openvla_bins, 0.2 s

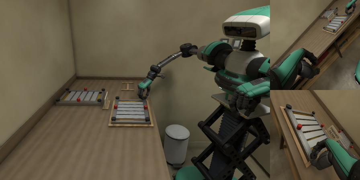R 68 54 1262, -2 93 38, -82 20 -53, 20, tips 14 29 124, 24 65 125, 6 63 125, -10 40 57, -21 40 52. L 372 76 599, -1 92 38, 98 10 -20, 16, tips 15 -31 125, 23 -61 126, 7 -62 126, -10 -40 66, -21 -39 59. Base. Camera 573, 3 -93 -38

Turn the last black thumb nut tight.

128 128 128 126 177 147 14 128 128 128 128 128 128 128 128 128 128 128 128 128 129 127 128 128 128 128 128 128 42 128 128 128 128 128 128 128 128 128 128 128 128 128 128 128 128 128 128
